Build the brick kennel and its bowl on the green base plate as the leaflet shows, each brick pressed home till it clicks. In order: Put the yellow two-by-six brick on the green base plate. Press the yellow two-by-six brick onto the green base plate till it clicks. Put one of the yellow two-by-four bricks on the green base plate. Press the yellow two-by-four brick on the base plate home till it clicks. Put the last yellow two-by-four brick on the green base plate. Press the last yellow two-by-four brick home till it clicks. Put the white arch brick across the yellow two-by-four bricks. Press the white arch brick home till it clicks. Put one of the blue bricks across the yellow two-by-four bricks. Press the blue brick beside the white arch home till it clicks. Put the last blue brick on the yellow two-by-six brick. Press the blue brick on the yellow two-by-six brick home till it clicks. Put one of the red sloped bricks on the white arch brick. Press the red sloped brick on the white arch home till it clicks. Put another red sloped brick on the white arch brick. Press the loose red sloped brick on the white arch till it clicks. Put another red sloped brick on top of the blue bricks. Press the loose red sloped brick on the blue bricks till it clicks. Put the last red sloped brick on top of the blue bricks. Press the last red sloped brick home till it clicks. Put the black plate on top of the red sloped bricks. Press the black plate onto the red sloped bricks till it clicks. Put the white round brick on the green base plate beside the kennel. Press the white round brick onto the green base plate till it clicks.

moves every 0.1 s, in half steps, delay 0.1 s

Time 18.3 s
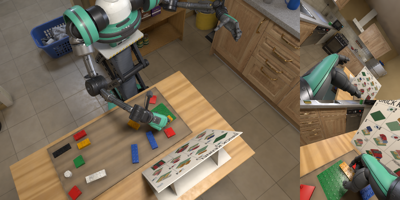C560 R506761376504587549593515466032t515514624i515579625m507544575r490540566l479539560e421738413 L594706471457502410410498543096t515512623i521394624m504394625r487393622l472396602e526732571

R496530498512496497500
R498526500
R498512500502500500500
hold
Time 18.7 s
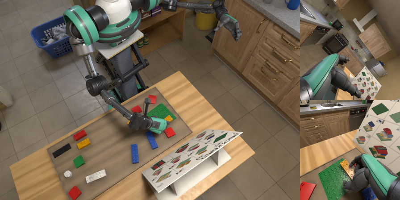C560 R505766376504584555594516469032t515514624i515579625m507544575r490540566l479539560e422738413 L594706471457502410410498543096t515512623i521394624m504394625r487393622l472396602e526732571

hold
hold
R500512500
R500522502
R502524502
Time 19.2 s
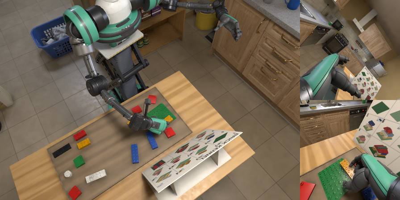C560 R506767376505584554594515468031t515514624i516578625m507544575r490540566l479539560e422738414 L594706471457502410410498543096t515512623i521394624m504394625r487393622l472396602e526732570

R500530504i499502501
R498532504i498503501
R496536508i497505501
R493534520i497508501
